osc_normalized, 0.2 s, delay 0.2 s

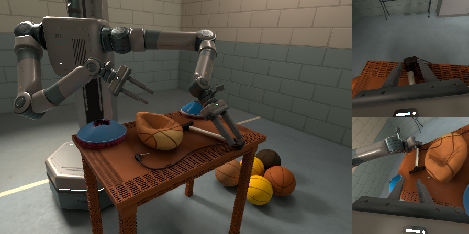R 315 418 759, -5 88 -48, 56 -37 -74, 42. L 466 786 647, 45 58 -68, 78 -62 0, 59. Camera 1219 564 1021, -93 -2 -36, -4 100 4

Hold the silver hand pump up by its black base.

[0.000, 0.000, 0.000, 0.000, 0.000, 0.000, 0.35, 0.000, 0.000, 0.000, 0.000, 0.000, 0.000, 0.08]
